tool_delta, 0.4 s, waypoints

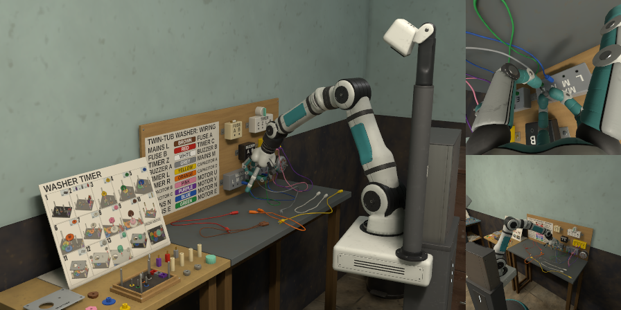R 89 616 2295, -33 85 41, -76 -50 42, 20, tips 0 -18 134, 113 -37 129, 11 14 133, -11 14 133, -113 -37 129. Base. Camera 721, 0 22 97, 100 0 0

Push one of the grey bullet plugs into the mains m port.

R530487546506494497485t500502499i500500500m480498489r520497488l500500500 B500500500
